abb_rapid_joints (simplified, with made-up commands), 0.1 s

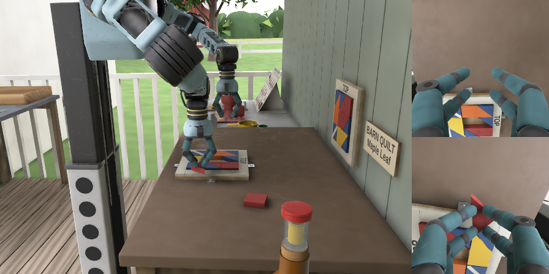R joints 57 44 -108 124 -135 73 81, 261 -124 68, 0 -1 -100, -98 -18 0, 7, tips 19 -12 129, 19 11 130, -19 10 130, -19 -12 130. L joints 63 67 -96 125 -118 72 61, 340 237 131, 0 0 -100, 100 -4 0, 29, tips 18 23 131, 19 -23 131, -19 -23 131, -19 23 131. Torso joints 894. Base. Camera 365 -1114 446, -8 95 -29, 100 7 -3
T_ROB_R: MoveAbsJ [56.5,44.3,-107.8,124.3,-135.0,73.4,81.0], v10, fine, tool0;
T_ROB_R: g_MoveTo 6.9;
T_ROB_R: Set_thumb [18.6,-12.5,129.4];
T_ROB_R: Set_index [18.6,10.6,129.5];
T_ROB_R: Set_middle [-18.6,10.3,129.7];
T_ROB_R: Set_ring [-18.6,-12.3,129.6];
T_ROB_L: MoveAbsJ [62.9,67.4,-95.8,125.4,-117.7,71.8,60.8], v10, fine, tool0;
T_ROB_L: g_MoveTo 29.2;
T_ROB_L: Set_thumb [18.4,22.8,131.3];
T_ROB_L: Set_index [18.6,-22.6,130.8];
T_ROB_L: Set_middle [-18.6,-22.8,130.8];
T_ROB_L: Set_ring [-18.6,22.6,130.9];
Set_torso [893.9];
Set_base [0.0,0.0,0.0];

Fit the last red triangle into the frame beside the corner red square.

T_ROB_R: MoveAbsJ [60.4,30.6,-106.2,112.5,-127.0,73.3,64.6], v600, fine, tool0;
T_ROB_R: g_MoveTo 0.0;
T_ROB_R: Set_thumb [18.6,-6.8,127.3];
T_ROB_R: Set_index [18.6,-0.9,124.0];
T_ROB_R: Set_middle [-18.6,-1.2,124.0];
T_ROB_R: Set_ring [-18.6,-0.9,124.4];
T_ROB_L: MoveAbsJ [62.8,67.5,-95.9,125.5,-117.8,71.7,60.8], v10, fine, tool0;
T_ROB_L: g_MoveTo 29.3;
T_ROB_L: Set_thumb [18.4,22.6,131.2];
T_ROB_L: Set_index [18.6,-22.7,130.8];
T_ROB_L: Set_middle [-18.6,-22.8,130.6];
T_ROB_L: Set_ring [-18.6,23.7,130.7];
Set_base [-0.1,-0.1,0.0];
